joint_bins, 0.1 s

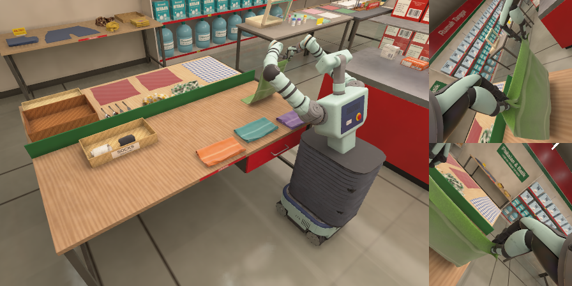R joints 104 48 -32 98 103 -138 104, 616 -121 1096, 22 0 -98, 98 0 22, 1, tips 13 31 105, 19 43 106, 6 46 107. L joints 148 63 -101 91 123 -60 34, 617 75 1099, 22 0 -98, -75 64 -17, 0, tips 13 -32 104, 18 -42 105, 5 -42 105. Torso joints 110. Base. Camera -550 1367 1814, 62 -45 -64, -58 -81 0

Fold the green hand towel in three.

129 132 123 132 139 126 136 0 128 128 128 128 128 128 128 128 128 128 130 127 133 131 126 131 0 128 128 128 128 128 128 128 128 128 128 128 128 128
